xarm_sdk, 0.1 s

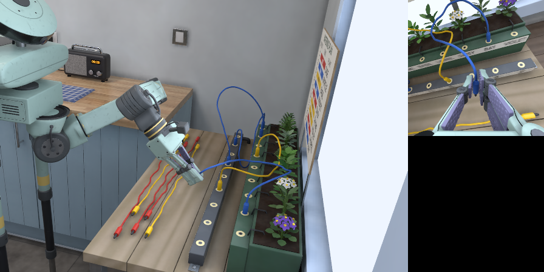R 734 -172 132, 70 0 -72, -21 -96 -20, 11. Base. Camera 849 -1046 628, -11 91 -40, 98 16 10
arm.set_servo_cartesian([734.1, -172.5, 131.6, -164.1, -41.7, -23.2])
arm.set_gripper_position(79)
base.move(0.0, 0.0, 0.0)

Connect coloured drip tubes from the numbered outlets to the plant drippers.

arm.set_servo_cartesian([736.7, -232.6, 132.6, -166.2, -54.3, -19.1])
arm.set_gripper_position(3)
